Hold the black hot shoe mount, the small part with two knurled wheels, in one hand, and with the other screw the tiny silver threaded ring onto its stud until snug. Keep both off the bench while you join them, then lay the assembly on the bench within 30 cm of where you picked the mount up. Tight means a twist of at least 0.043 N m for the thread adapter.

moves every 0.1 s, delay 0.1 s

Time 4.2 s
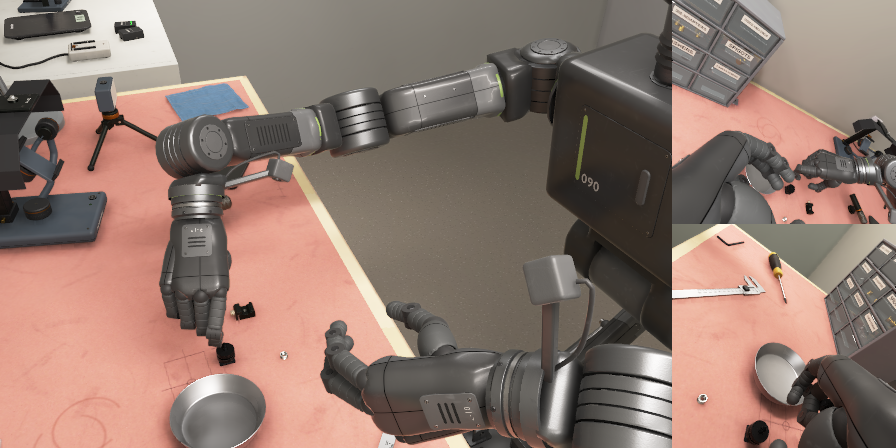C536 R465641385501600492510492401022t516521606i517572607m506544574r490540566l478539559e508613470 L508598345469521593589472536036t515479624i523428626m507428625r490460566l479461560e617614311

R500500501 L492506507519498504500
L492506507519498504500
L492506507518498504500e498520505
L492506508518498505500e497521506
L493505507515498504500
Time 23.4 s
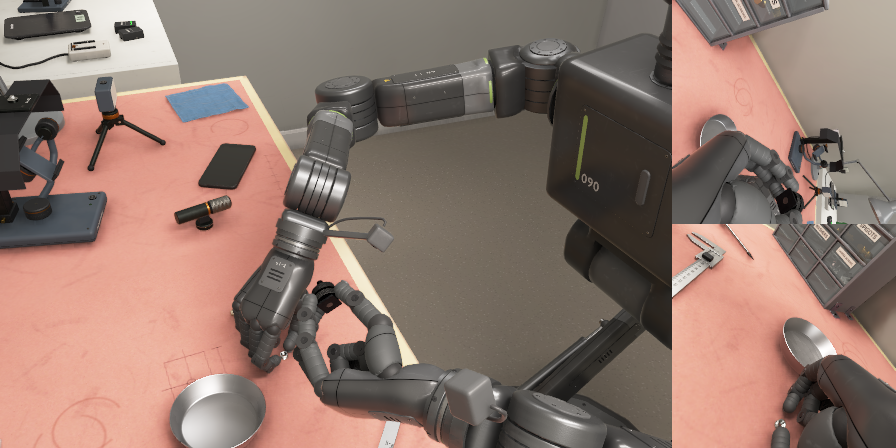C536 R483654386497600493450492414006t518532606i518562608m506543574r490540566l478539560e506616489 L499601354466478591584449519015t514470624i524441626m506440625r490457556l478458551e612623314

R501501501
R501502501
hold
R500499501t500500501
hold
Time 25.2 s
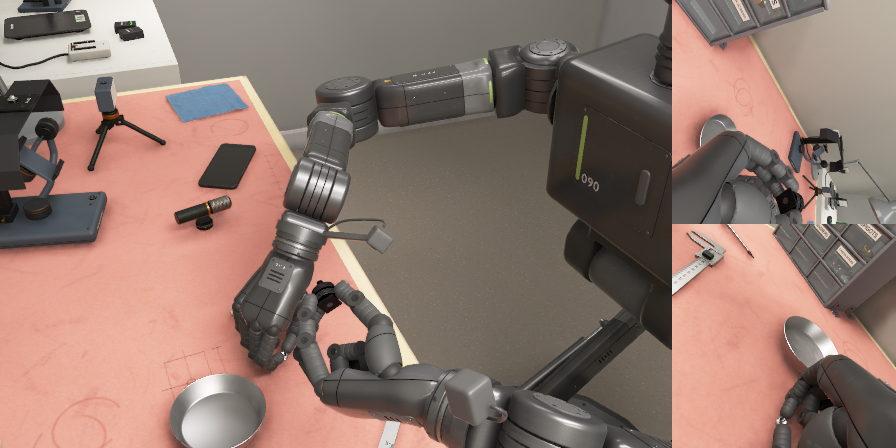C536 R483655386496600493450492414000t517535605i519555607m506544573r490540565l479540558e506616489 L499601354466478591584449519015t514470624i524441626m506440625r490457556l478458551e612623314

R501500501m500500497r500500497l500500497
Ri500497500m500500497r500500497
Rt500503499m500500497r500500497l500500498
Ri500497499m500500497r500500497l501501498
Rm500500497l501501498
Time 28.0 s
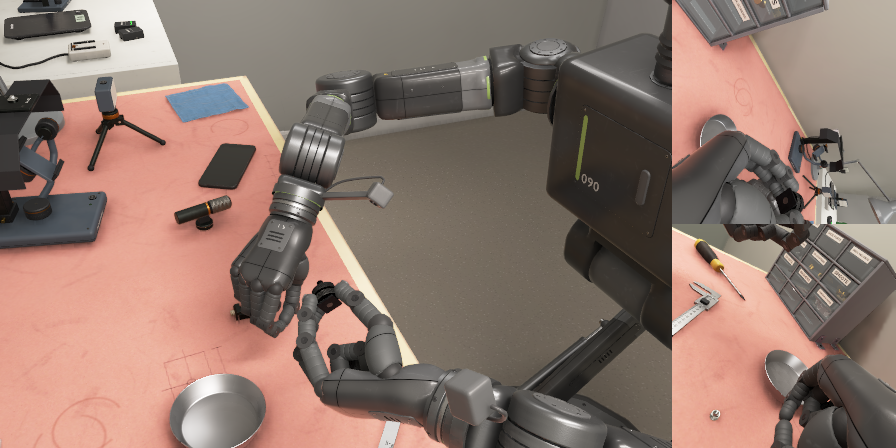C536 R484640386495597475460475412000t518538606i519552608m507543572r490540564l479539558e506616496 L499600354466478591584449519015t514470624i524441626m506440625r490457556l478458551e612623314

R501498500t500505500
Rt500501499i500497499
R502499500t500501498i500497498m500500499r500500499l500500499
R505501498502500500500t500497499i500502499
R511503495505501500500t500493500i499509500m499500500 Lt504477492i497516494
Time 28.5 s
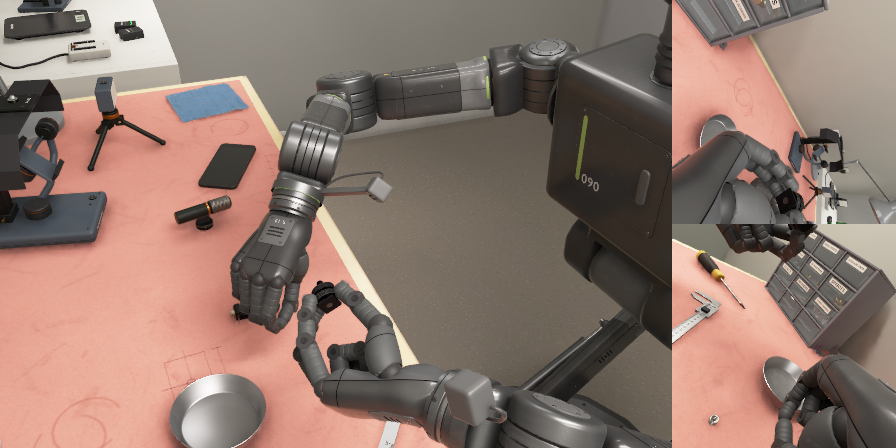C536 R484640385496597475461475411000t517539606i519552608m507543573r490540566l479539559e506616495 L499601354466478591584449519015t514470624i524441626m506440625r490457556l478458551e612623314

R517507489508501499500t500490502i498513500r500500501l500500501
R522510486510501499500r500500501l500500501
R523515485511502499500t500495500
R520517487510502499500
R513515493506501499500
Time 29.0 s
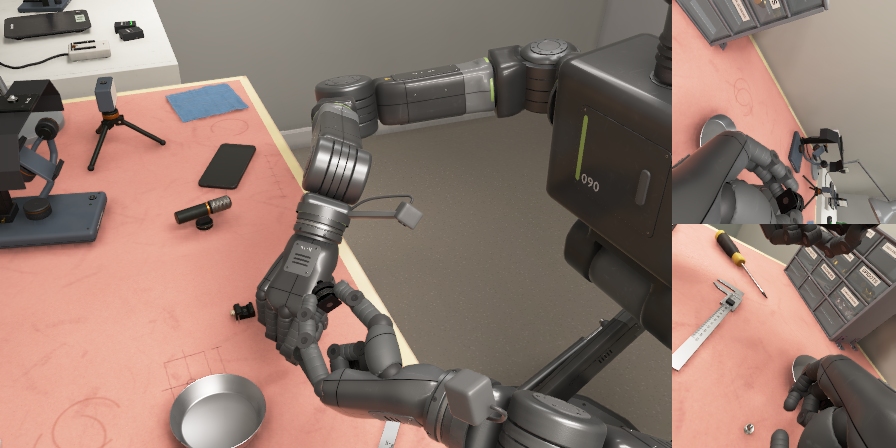C536 R493645380497599489458489410009t517530607i518565608m506543574r490540566l478539560e505614486 L499601354466478591584449519015t515470624i523440626m506440625r490457556l478458551e612623314

R506511498
hold
hold
R500499501
hold
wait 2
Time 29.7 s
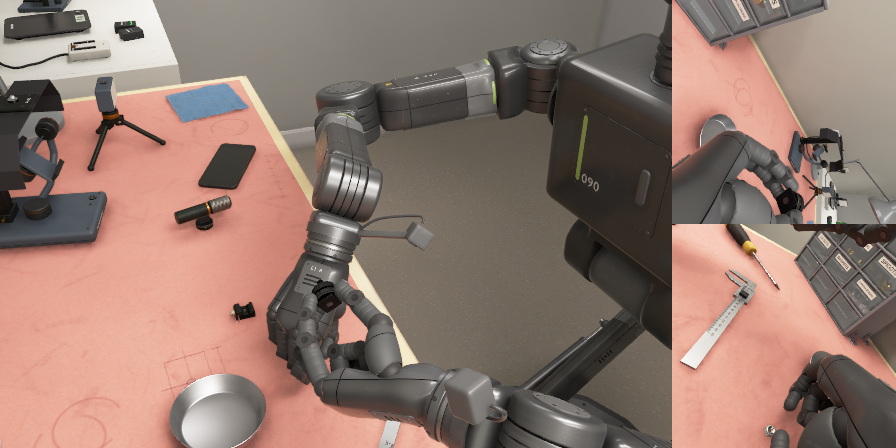C536 R495649378497600493458492410010t517529607i517565608m506543574r490540566l478539560e506615482 L499601354466478591584449519015t515470624i523440626m506440625r490457556l478458551e612623314

R501500502t500502500
R501502502t500503499i500497499m500500499r500500499l501500499
R501504502501500501500t500502500i500497500m500500501r501500500l501500500
R501505502t500501499i500498499m501500500r500500499l500500499
R502505502t500500501i500499500m500500501r500500501l500499500 Lt502477492
R501504502t500500499i500498499r500500499l500500499
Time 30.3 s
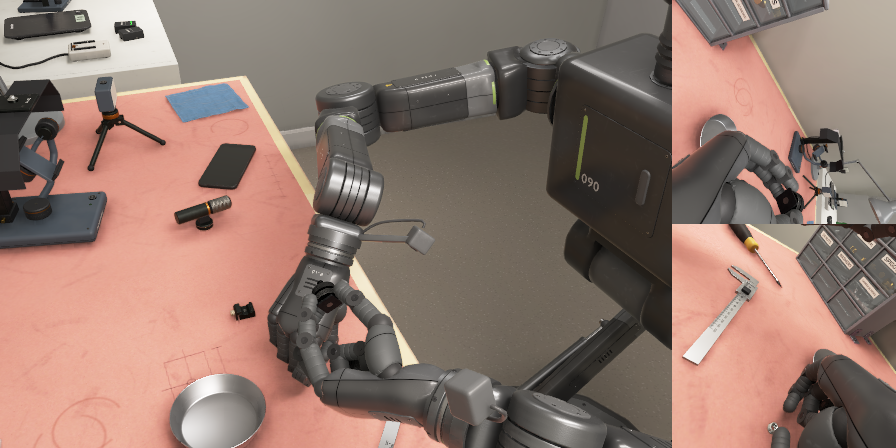C536 R495652379496600494458493410006t517532606i518563607m506543574r490540566l479539559e506616482 L499601354466478591584449519015t515470624i523440626m506440625r490457556l478458551e612623314

R501504501t500500501i500500501r500500501l500500501
R500503501
R501503501
R500502501
Rl501500500
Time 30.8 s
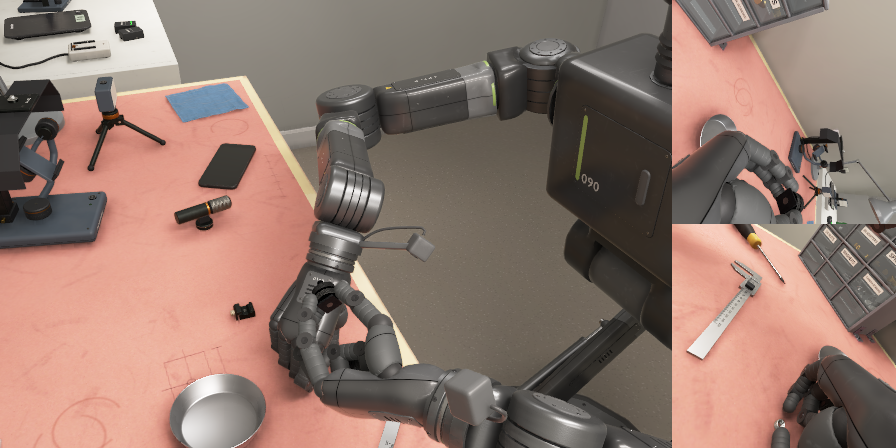C536 R496654379496600494458493410006t517531607i518563608m506543574r490540567l478539560e506617483 L499601354466478591584449519015t514470624i523441626m506440625r490457556l478458551e612623314

R500501501r500500499
R501501501
R501502502t500500499
R501503502
R500499501
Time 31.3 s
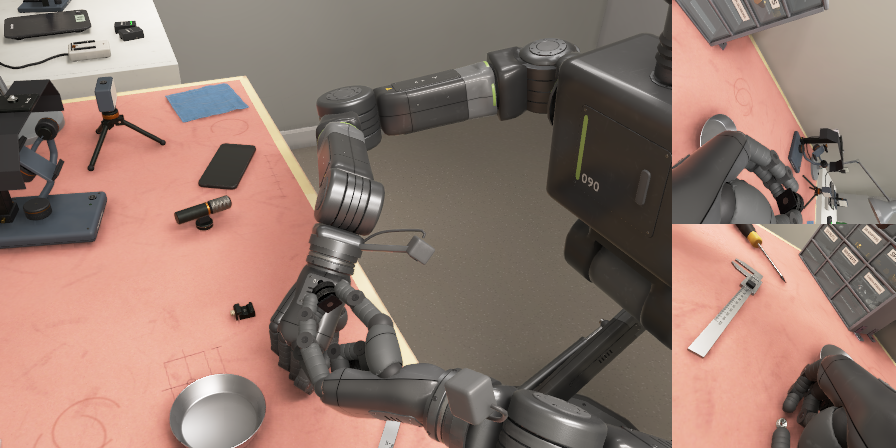C536 R496655379496600494458493410006t517532606i518563608m506543574r490540566l479539560e506618483 L499600354466478591584449519015t514470624i523441626m506440625r490457556l478458551e612623314

hold
Rt501500501i500499500
hold
hold
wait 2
R501499501501500499500
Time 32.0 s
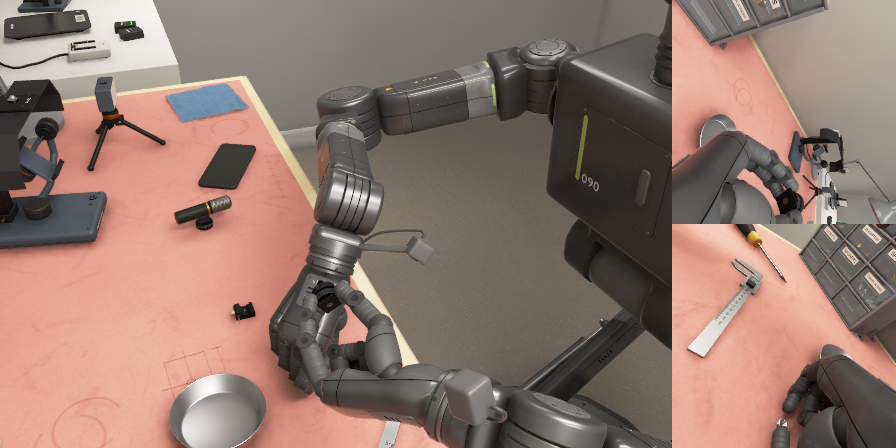C536 R495654379496600494458493410006t518532606i518562608m506543574r490540566l479539560e506618482 L499601354466478591584449519015t514470624i523441626m506440625r490457556l478458551e612623314

R501500501502500499500
R501500501t500499501
hold
hold
Rt499501500i500497499
Rt500504500i501495500
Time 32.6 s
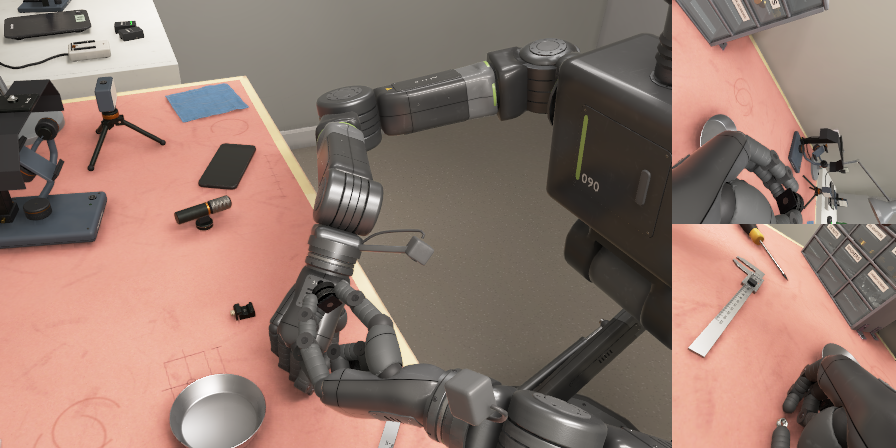C536 R496655379497600496458495409005t518532606i518562608m506543574r490540566l479539560e506617482 L499601354466478591584449519015t514470624i523441626m506440625r490457556l478458551e612623314

Ri501495500
Rt500504500i500495500
Ri500495500
Rt500499500i500497500
R500501502t500499499i500498499m500500499l500500499
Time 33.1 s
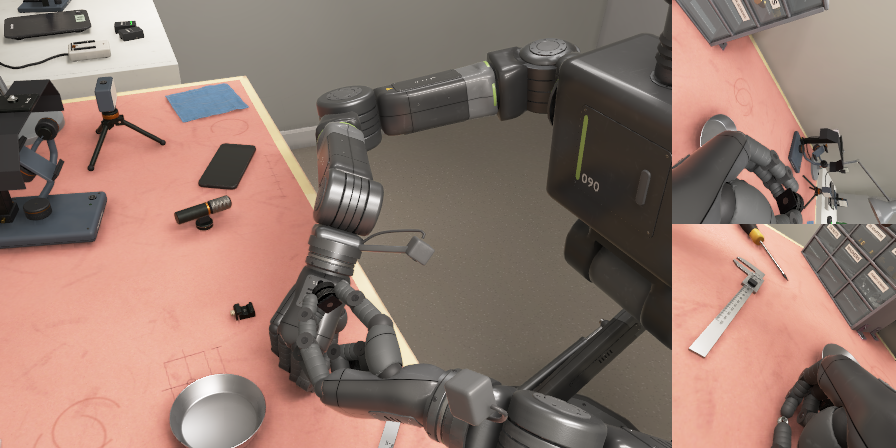C536 R496654379497600496458495409000t517536607i518556609m506543574r490540566l479539560e506617482 L499601354466478591584449519015t514470624i523441626m506440625r490457556l478458551e612623314

Rt501501498i501497498m500500497r500500497l500500497
R501500502
Rt500504499i500497499m500500497r500500497
Rm500500497r500500497l501500497
R500500501m500500497
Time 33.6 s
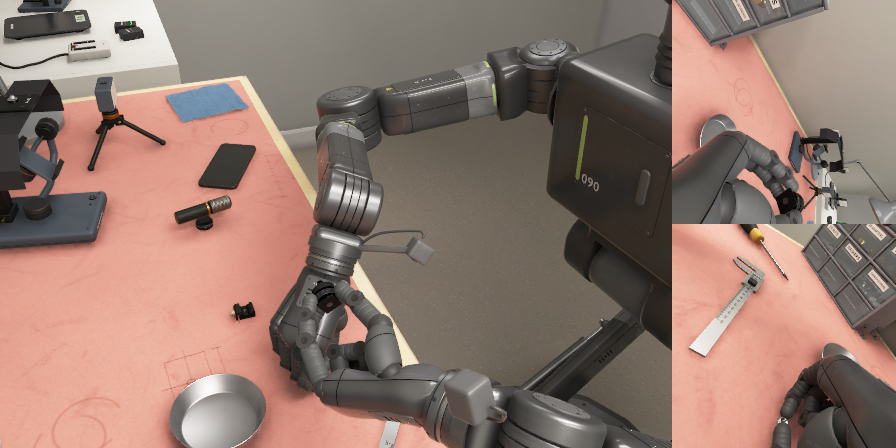C536 R496655379497600496458495409000t518535606i519555608m506543570r490540562l479539557e506617482 L499601354466478591584449519015t514470624i523441626m506440625r490457556l478458551e612623314

Rt500503499m500500497r500500497
R500500501m500500497r500501498l500501498
hold
hold
Rm500501499r499501499l500501499
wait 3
R500497501
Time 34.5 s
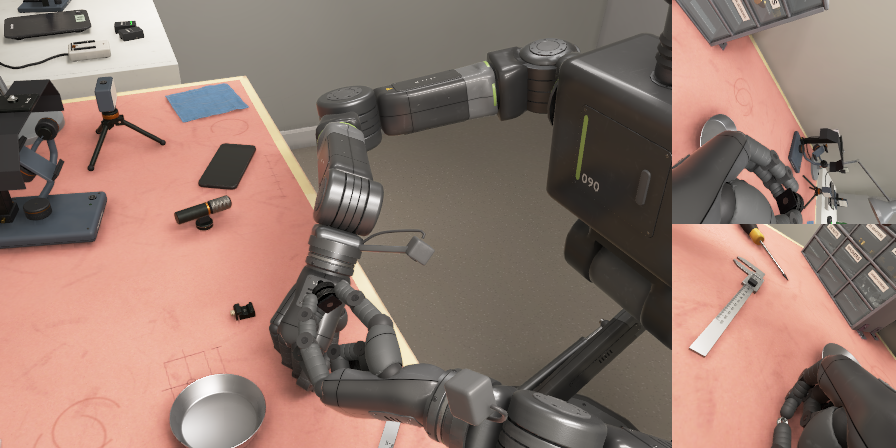C536 R496655379497600496458495409000t518535606i519555608m506544565r490541559l478541553e507617482 L499601354466478591584449519015t514470624i523441626m506440625r490457556l478458551e612623314

R500494501
R500490501
R501488501
R501485501
R501483501499499500500
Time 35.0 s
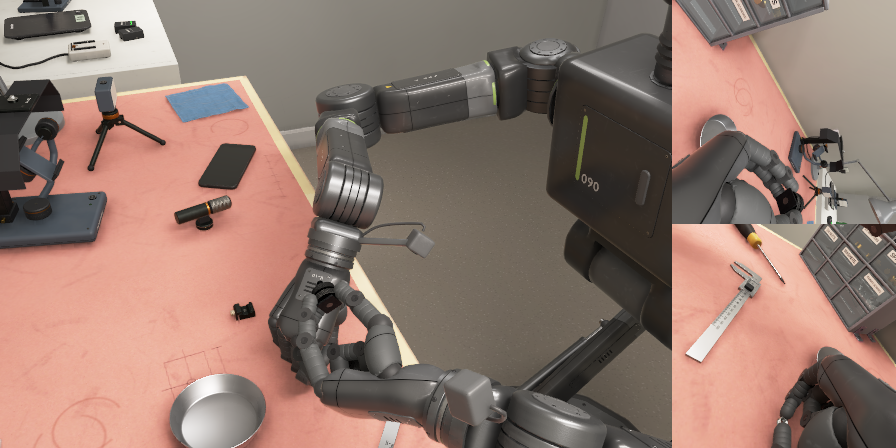C536 R496651379497600496458495409000t518535606i519555608m506544565r490541559l478541553e506615481 L499601354466478591584449519015t514470624i523441626m506440625r490457556l478458551e612623314

R500480502493496500500
R500477503487493501500i501496498
R499475504483491502500m500500501
R499474504482490502500
R499475503481490502500
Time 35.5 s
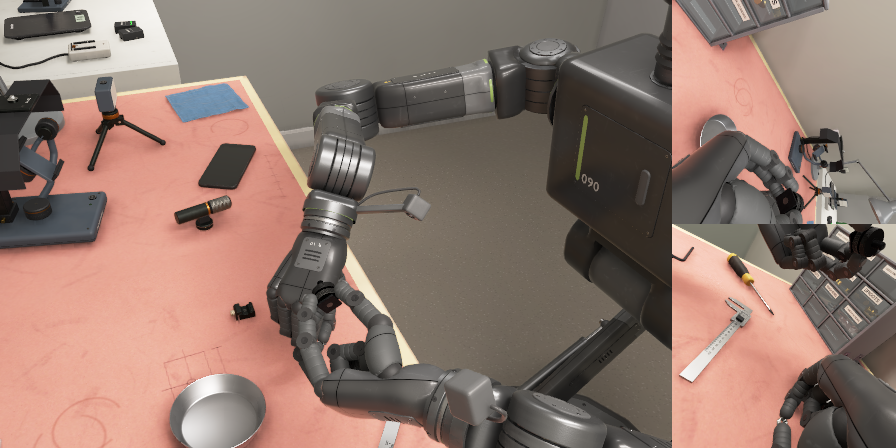C536 R495640379497597475469475408000t518535606i519555608m506544566r490541559l478541553e506617490 L499601354466478591584449519015t514470624i523441626m506440625r490457556l478458551e612623314

R499475502481490502500
R499475502482490502500
R499475502482490501500
R498476501482489501500
R498477500482489501500
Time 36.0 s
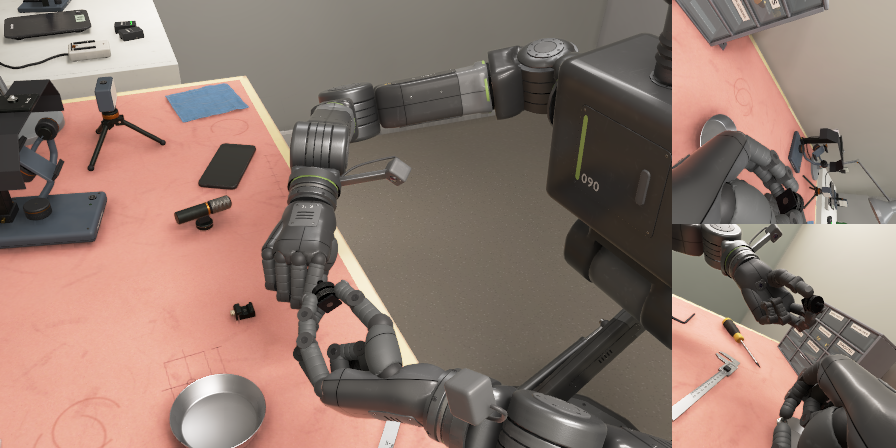C536 R495627378502584446486447416000t518535606i519555608m506544566r490541559l478541553e507623498 L499601354466478591584449519015t514470624i523441626m506440625r490457556l478458551e612623314

R497476500481490502500
R498476500481490502500
R498477500482490502500
R497477499482490502500
R497477498482490502500
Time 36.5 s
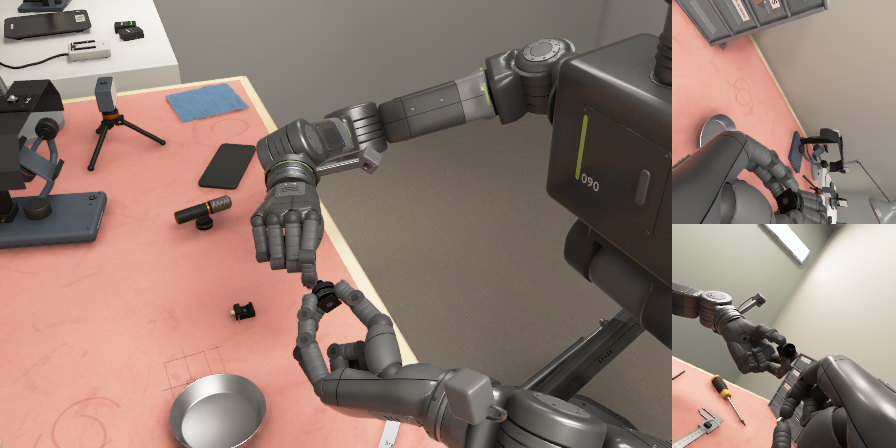C536 R493615376511564424500424436000t518535606i519555608m506544566r490541559l478541553e511633495 L499601354466478591584449519015t514470624i523441626m506440625r490457556l478458551e612623314

R498477497481490502500
R499477496481490502500
R499478494482490502500
R500479491482490502500
R501481488482490502500
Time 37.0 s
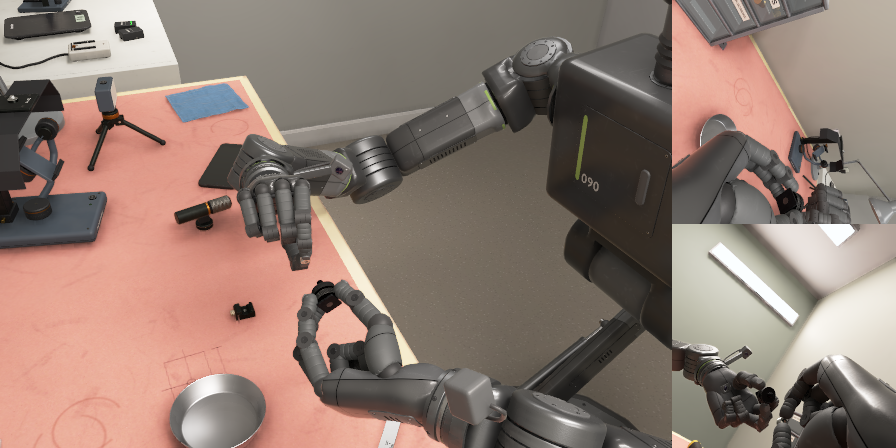C536 R493604374523541412511409461000t518535606i519555608m506544566r490541559l478541553e515641483 L499601354466478591584449519015t514470624i523441626m506440625r490457556l478458551e612623314

R503485484482490502500
R505489481483491502500
R506495482489494501500
R506498484495498501500
R505499489e501495491
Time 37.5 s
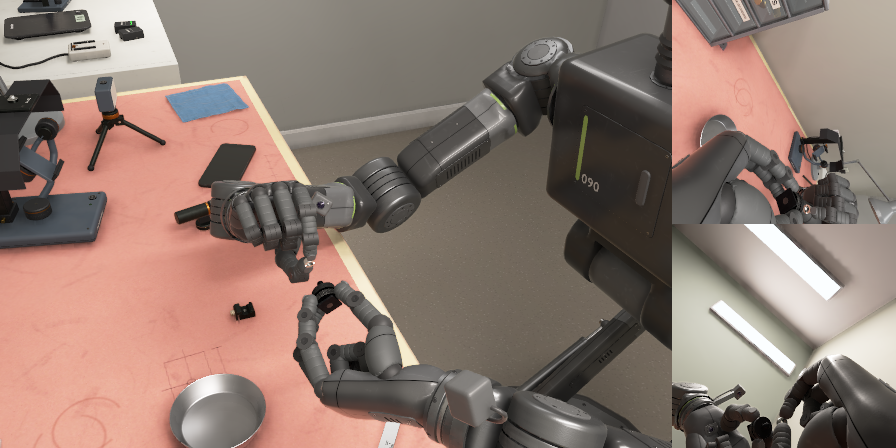C536 R495599364535518408517402487000t518535606i519555608m506544566r490541559l478541553e521641462 L499601354466478591584449519015t514470624i523441626m506440625r490457556l478458551e612623314

R505500492
R503501496
hold
hold
hold
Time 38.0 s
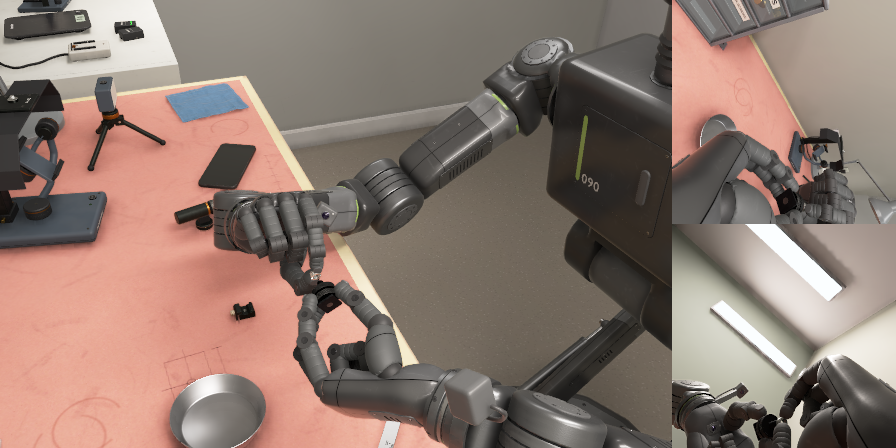C536 R496599361534518408517402487000t518535606i519555608m506544566r490541559l478541553e521640460 L499601354466478591584449519015t514470624i523441626m506440625r490457556l478458551e612623314

R501498501500499500500
R502497499
R503497498
R503499498
hold
R501499500499500499500
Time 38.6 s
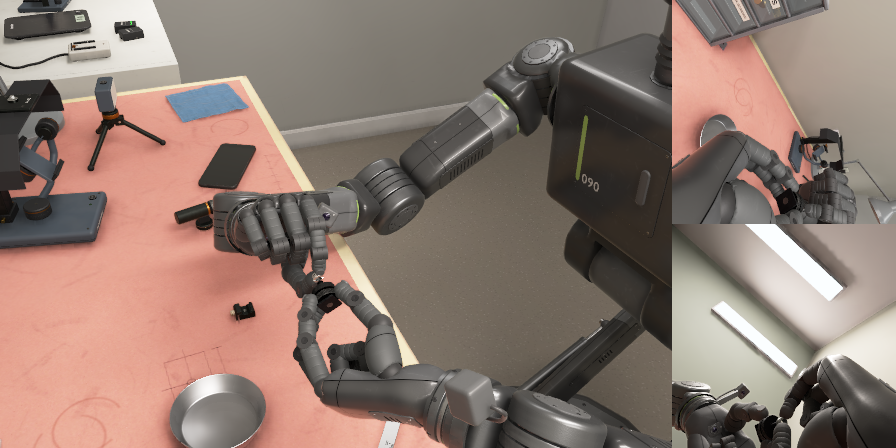C536 R497599360535518408517402487000t518535606i519555608m506544566r490541559l478541553e521640459 L499601354466478591584449519015t514470624i523441626m506440625r490457556l478458551e612623314

R501499500
hold
R502499500
hold
Lt501477492
hold
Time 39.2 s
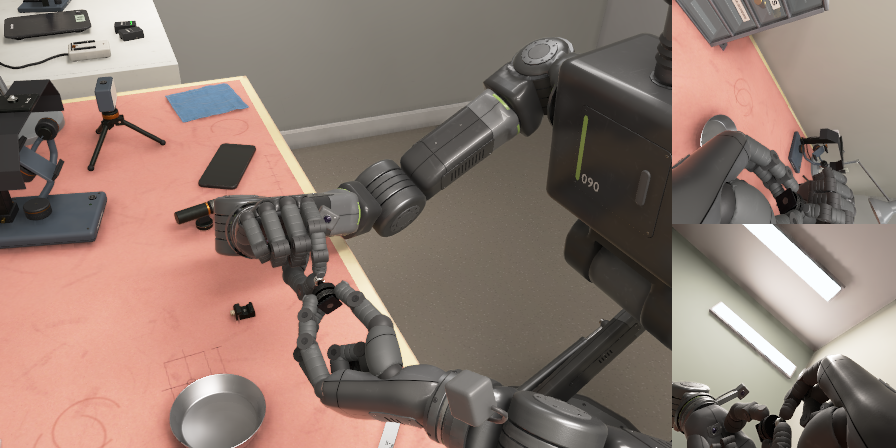C536 R497599359535517408516402488000t518536606i519554608m506544566r490541559l478541553e522640459 L499601354466478591584449519015t514470624i523441626m506440625r490457556l478458551e612623314

hold
R501499501502501495500
R501499500504502489500
R501500500508504480500
R500499501510505473500e500515521 Lt504477492i498515494
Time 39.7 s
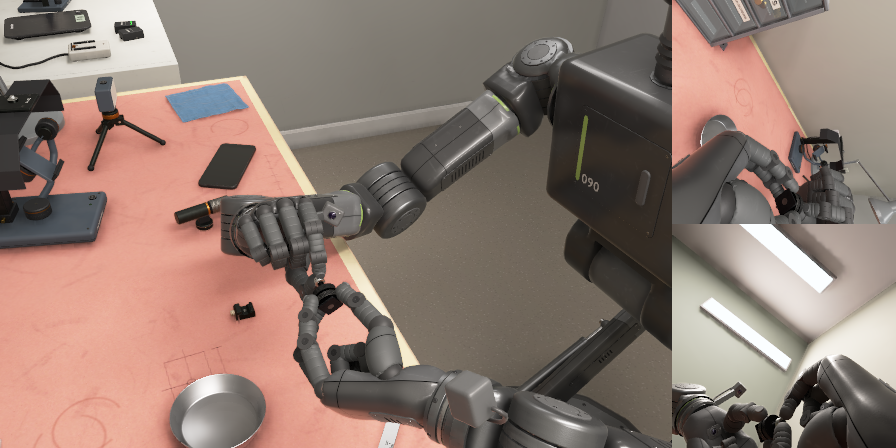C536 R497599359536518408502402482000t518536606i519554608m506544566r490541559l478541553e522643461 L499601354466478591584449519015t512470624i523441626m506440625r490457556l478458551e613623314

R500500501513507465500
R501500501515508461500
R502499501514507462500
R502499501512506467500
R502499500510505472500
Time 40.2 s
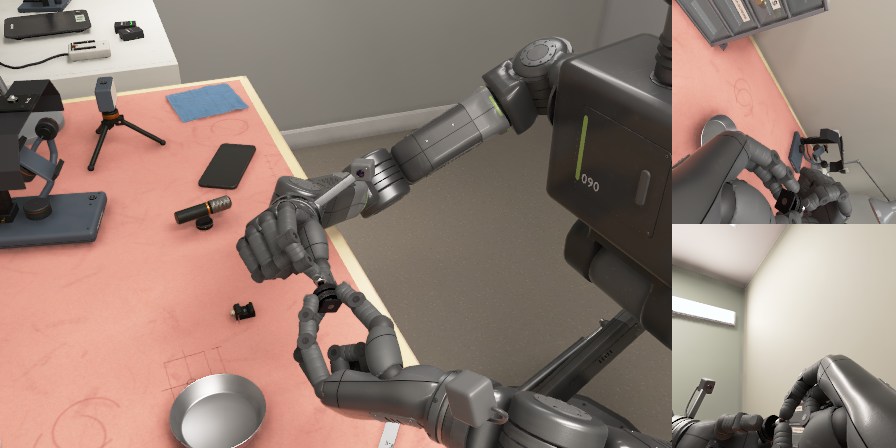C536 R497599359536518408445425464000t517536606i519554608m506544566r490541559l478541553e514639480 L500601354466478591584449519014t513470624i524442625m506440625r490457556l478458551e613623314

R502499500509505475500 Lt505477492
R502499500510505474500
R501500501511505473500
R500500501512506472500
R501500501512506471500e504421497
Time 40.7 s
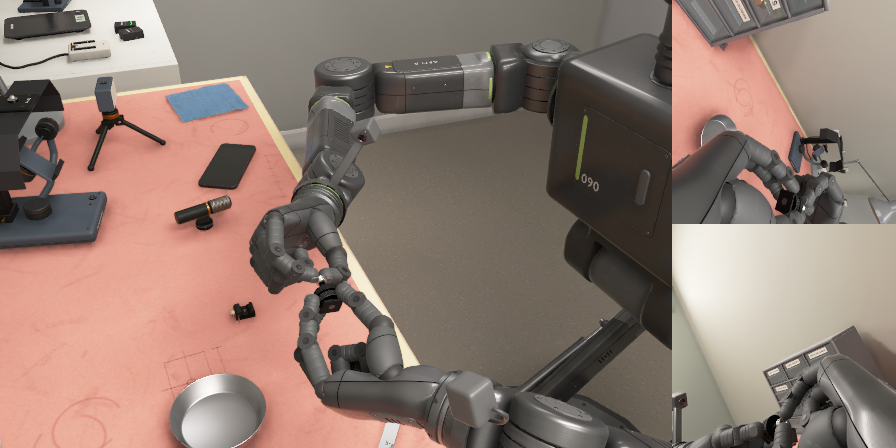C536 R497600359536516408415464460000t517536605i519555608m506544566r490541559l478541553e505601490 L500601354466478591584449519014t513470624i524442625m506440625r490457556l478458551e613623314

R502499500513505471500
R502499500513505471500
R501498500513506470500
R501498501513506468500
R501498501516508461500
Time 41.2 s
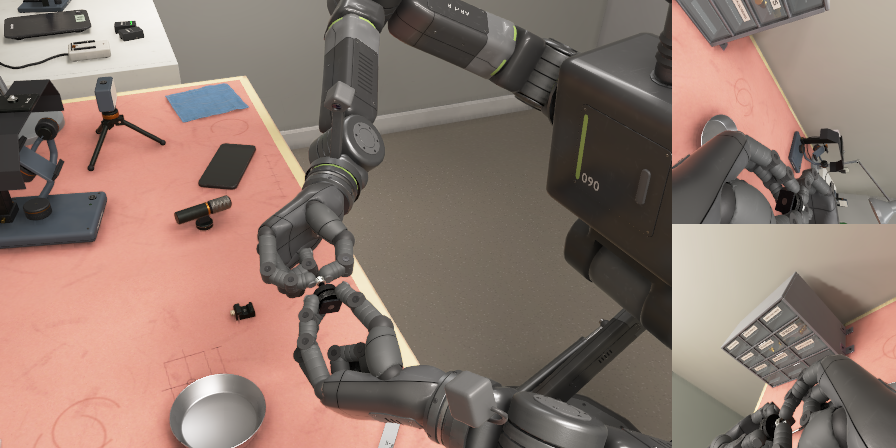C536 R498600359536516408408519467000t517536606i519554608m506544566r490541559l478541553e516561483 L500601354466478591584449519014t514470624i524442625m506440625r490457556l478458551e613623314

R501498501519509454500
R502497501520510449500
R502498501521509447500e499505489
R503497500521509447500e485524490
R502497501520509449500e479535485
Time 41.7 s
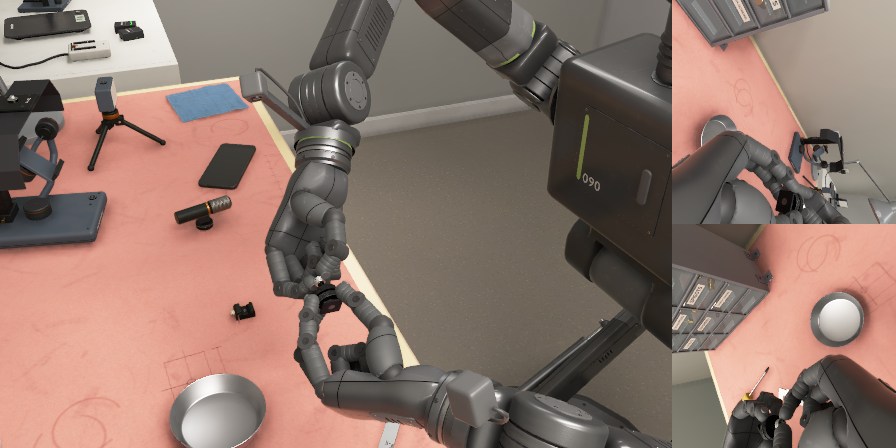C536 R498600359535516408454589498000t517535606i519554607m506544566r490541559l478541553e522555476 L499601354466478591584449519014t514470624i524442625m506440625r490457556l478458551e612623314

R502497501518508456500e481537481
R502497501514505466500e486534480
R503497501508502480500
hold
Lt505476492
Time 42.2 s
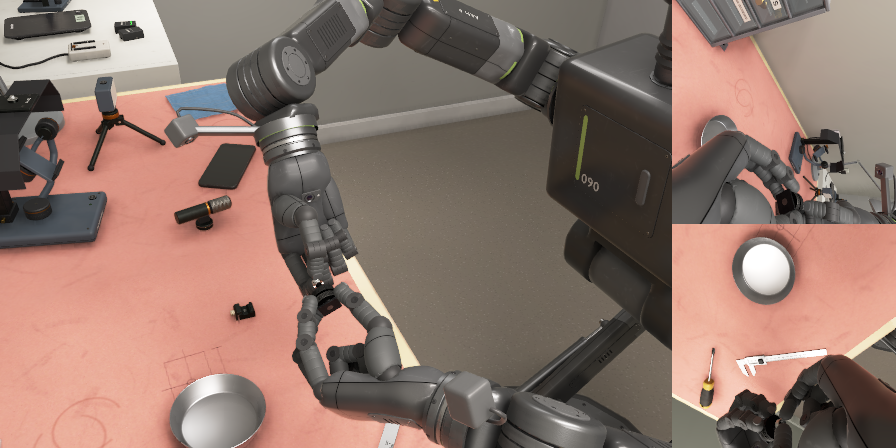C536 R498600360535518408501598519000t517535606i519554607m506544566r490541559l478541553e516566470 L499601354466478591584449519014t514470624i524442625m506440625r490457556l478458551e612623314

hold
Rt502503499i500498499
R501498500t501501500i500499500
Rt499500500i501500500
Rt499499500i500501500
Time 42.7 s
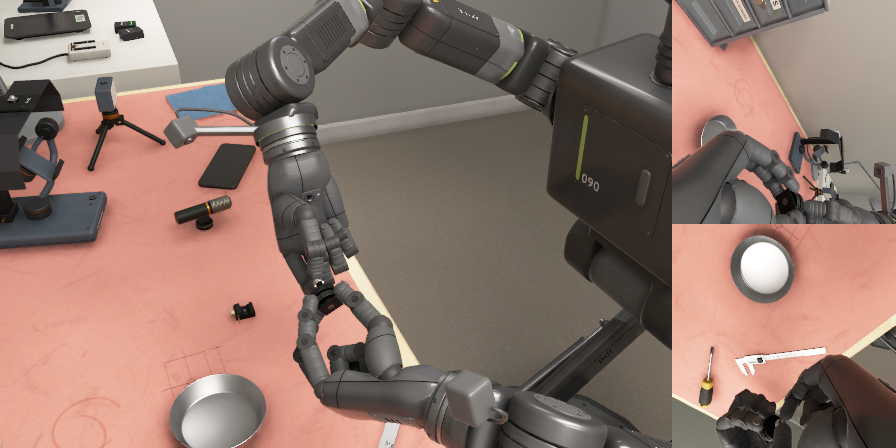C536 R498600360535517408502598519000t517535606i519554608m506544566r490541559l478541553e516567470 L499601354466478591584449519015t515470624i524442625m506440625r490457556l478458551e612623314

Rt500498500i500502500
Rt500496501i499503500
Rt500495502i499504500
Rt501494501i499509500m500499503r500500502l500499502
Rt501497500m500500502r500499505l500499504
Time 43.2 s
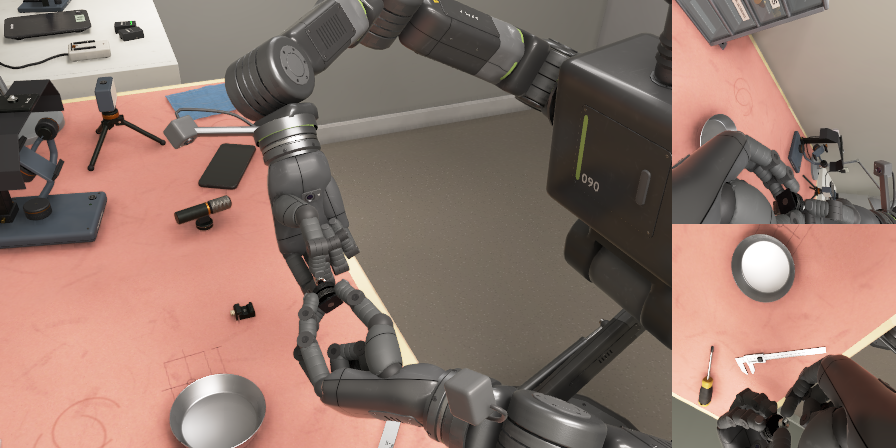C536 R498600359536517408501598519006t516530607i519558608m506544566r490541559l478541553e516567470 L499601354466478591584449519014t515470624i524442625m506440625r490457556l478458551e612623314

Rt501500499i499505500m500500506
Rm500500505r500499505l500500503
Rm500500505r500500502
Rm500500502r500500502l500500502
R500498503m500500501
R499498506
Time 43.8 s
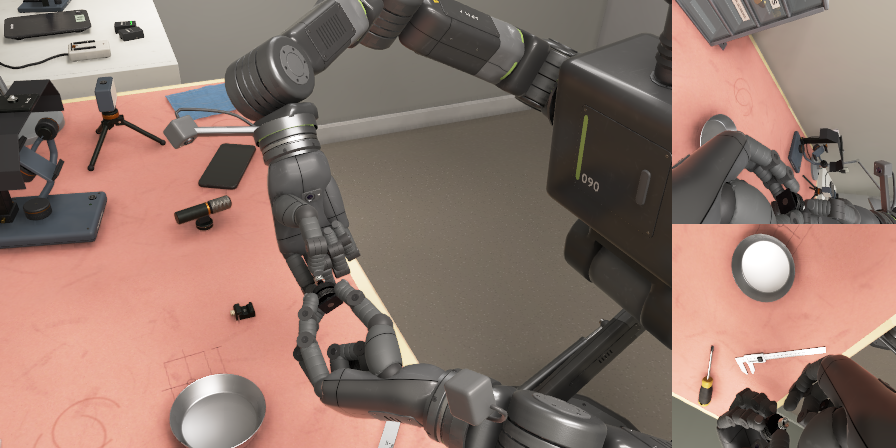C536 R498600359536517408501598519010t517529606i518565608m506544574r490540565l478540558e516567470 L499601354466478591584449519014t515470624i524442625m506440625r490457556l478458551e612623314

R497497508l501499501e496505504
R497497508e495508506
R497497508e496506505
R498496508e497504505
R498496506e499502503
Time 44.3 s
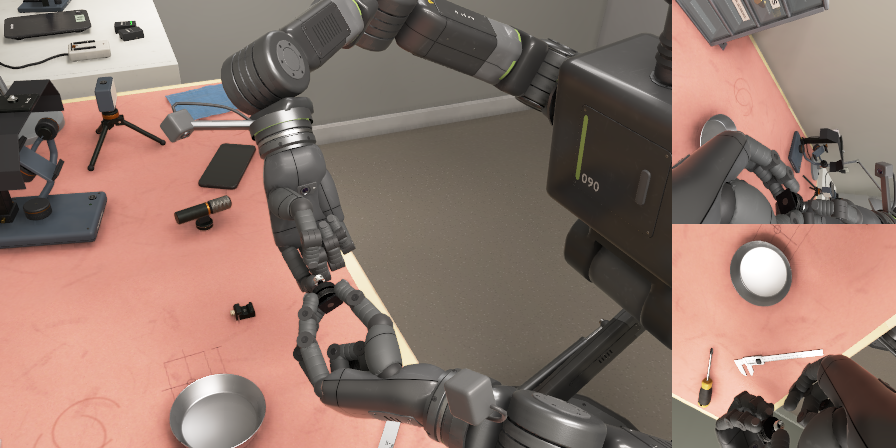C536 R497599362536517408501598519010t517530606i518565608m506543574r490540566l479539560e515568473 L499601354466478591584449519014t515470624i524442625m506440625r490457556l478458551e612623314

R500498504e499502501
Re499502499
hold
hold
Ri500500501
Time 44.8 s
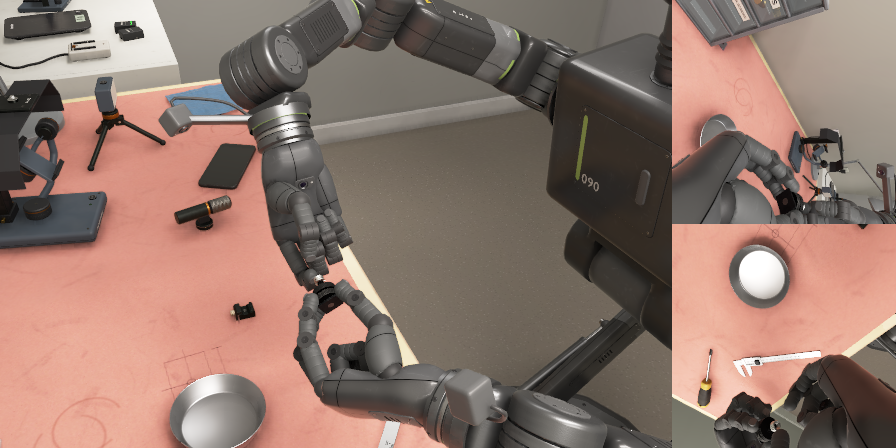C536 R496599363536517408501598519010t517530606i518565608m506543574r490540566l479539560e514569474 L499601354466478591584449519014t515470624i524442625m506440625r490457556l478458551e612623314

Rt501496505i499505507
Rt500485515i497518516
Rt500472518i497532516 Lt503476491
Rt500465512i499531509
Rt499473503
Rt497485499i501510498
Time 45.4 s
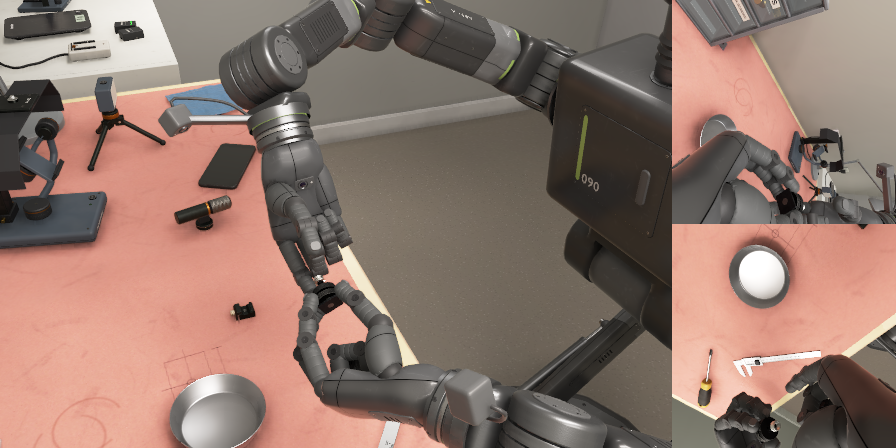C536 R496599363536517408501598519064t518494625i515601625m506543574r490540566l479539560e514569474 L499601354466478591584449519014t514470624i524442625m506440625r490457556l478458551e612623314

Rt497494498
hold
hold
hold
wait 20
R501498501502501501500t500509502i500497501
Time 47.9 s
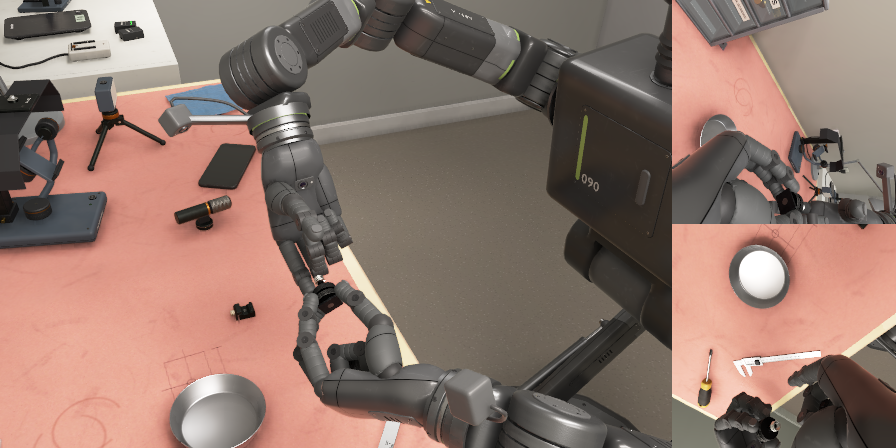C536 R496599363536517408501598519071t515488623i515605624m506543574r490540566l479539560e514569474 L499601354466478591584449519014t514470624i524442625m506440625r490457556l478458551e612623314

R501498500503502502500t500514502i500492502e501500495
R502498499504502502500t500517501i500488501
R502499499504501502500t500512500i500489500
Rt500505500i500494499
Rt500505500i500493499
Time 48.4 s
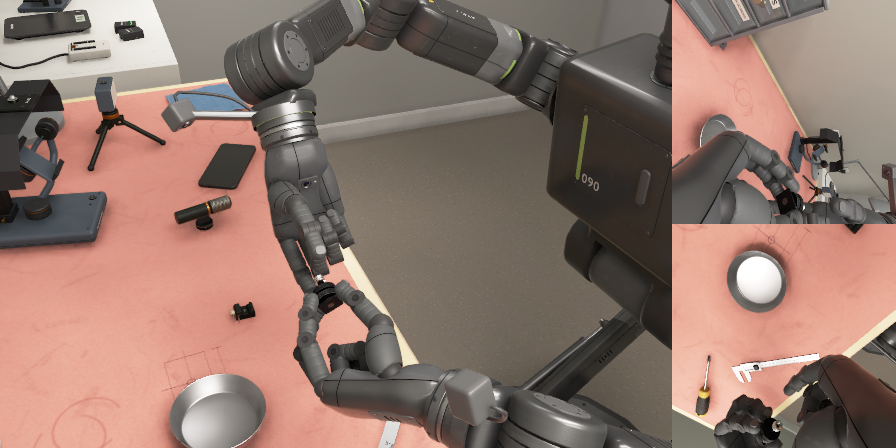C536 R497599362533523409499597524046t515506624i515590626m506543574r490540566l479539560e515568472 L499601354466478591584449519014t514470624i524442625m506440625r490457556l478458551e612623314

R501499502501500500500t500507500i500498500
Rt500509500i500497501m500500497r500500497l500500498
Rt500501500i500498500m500500501r500500501l501500500
Rt500501500i500495500m500500501r500501500
Rt500496500i500502499r500500502l500500501
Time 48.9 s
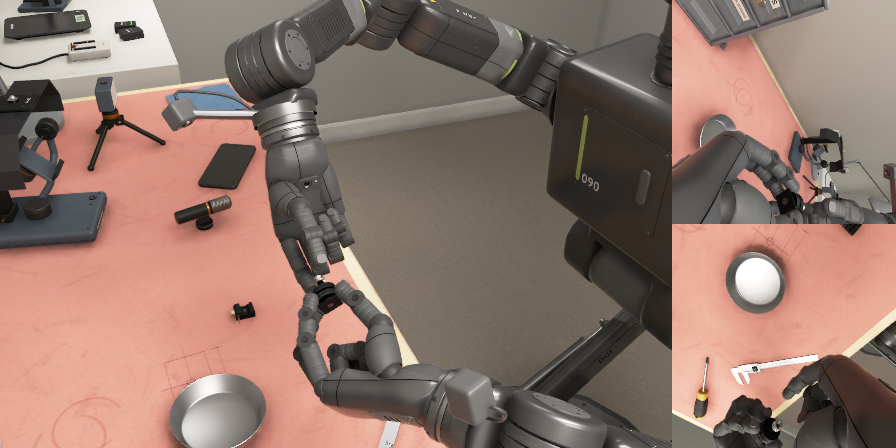C536 R497599362533525409499597526037t515512624i515584626m506543574r490540566l479539559e515568471 L499601354466478591584449519014t514470624i524442625m506440625r490457556l478458551e612623314

Rt500498500i500501500
Ri500500499
Rt500499500i500498500
hold
R500499501498499503500t500505500i500495500e497505501
R501499501496498509500t500511500i500490500e495506507
R501499502494496517500t500511500i500488500
